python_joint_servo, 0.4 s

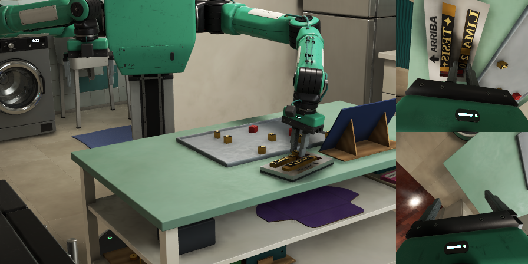R joints 96 43 -84 104 -84 98 -119, 574 -199 1100, 0 0 -100, 0 100 0, 110. L joints 85 39 -100 57 101 -82 144, 723 379 902, -11 -9 -99, -79 -60 15, 20. Torso joints 662. Base. Camera 2295 -88 1450, -95 11 -29, 12 99 -2
right.servo_j([1.673, 0.754, -1.474, 1.807, -1.461, 1.714, -2.078])
right.gripper.move(0.110)
left.servo_j([1.485, 0.685, -1.738, 0.994, 1.758, -1.426, 2.508])
left.gripper.move(0.020)
torso.move(0.662)
base.move(0.000, 0.000, 0.000)

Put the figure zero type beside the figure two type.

right.servo_j([1.673, 0.753, -1.475, 1.805, -1.461, 1.714, -2.078])
left.servo_j([1.510, 0.715, -1.796, 1.098, 1.691, -1.331, 2.590])
left.gripper.move(0.000)
